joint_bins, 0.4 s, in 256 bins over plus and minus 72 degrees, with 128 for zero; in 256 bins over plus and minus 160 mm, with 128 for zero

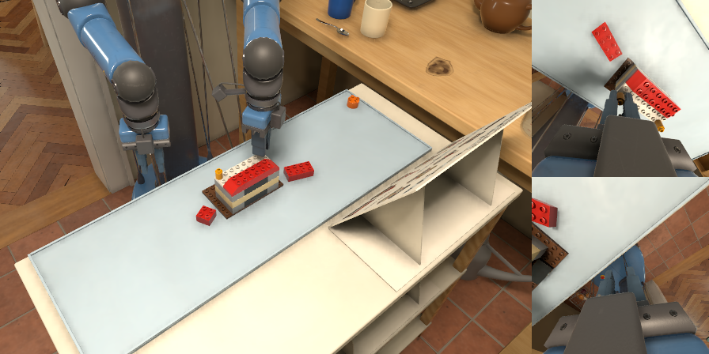R joints 7 -24 118 0 -94 23, 282 -241 65, 0 0 -100, -50 -87 0, 24. L joints -38 10 92 0 -102 68, 411 -41 103, 0 0 -100, 50 -87 0, 14. Torso joints 784. Base. Camera 974 -502 804, -51 44 -74, 63 78 3

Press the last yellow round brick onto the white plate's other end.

128 128 128 128 128 128 66 128 128 125 128 131 128 0 128 128 128 128
